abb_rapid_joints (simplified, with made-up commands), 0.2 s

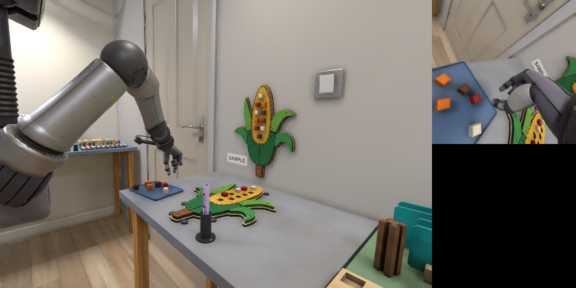R joints 143 14 43 107 -80 -31 62, 501 46 72, 1 0 -100, 92 39 0, 11, tips 12 23 104, 13 56 105, 6 37 62, -9 33 56. Torso joints 606. Base. Camera 99 -676 286, 65 75 -13, 76 -65 2
MoveAbsJ [142.6,13.7,42.7,107.3,-79.9,-31.3,61.8], v10, fine, tool0;
g_MoveTo 10.8;
Set_thumb [12.4,22.9,104.1];
Set_index [13.2,56.0,105.4];
Set_middle [5.7,36.6,61.8];
Set_ring [-8.8,33.4,55.8];
Set_torso [605.7];
Set_base [0.0,0.0,0.0];

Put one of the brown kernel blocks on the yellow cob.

MoveAbsJ [144.2,8.6,44.3,110.7,-82.2,-28.7,68.5], v200, fine, tool0;
g_MoveTo 10.5;
Set_thumb [12.5,22.8,104.1];
Set_index [13.2,55.3,105.4];
Set_middle [5.7,36.6,62.0];
Set_ring [-8.8,33.3,55.8];
